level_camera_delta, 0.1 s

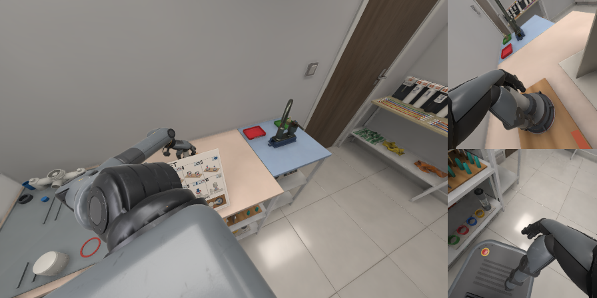R 152 986 -50, -52 85 9, 78 43 46, 96, tips 17 -13 122, 29 106 123, 6 107 125, -18 107 121. L -214 654 571, 1 100 0, -83 0 -55, 56, tips 16 -10 123, 27 -83 124, 6 -83 124, -13 -40 66. Base. Head 54 46. Camera 1564, 0 72 70, 100 0 0

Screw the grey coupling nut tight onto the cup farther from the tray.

R500500501500500500500t500500500i500500500m500500500r500500500 L500502501500500500501t500500500i500500500m500500500r500500499 B500500500 E499500
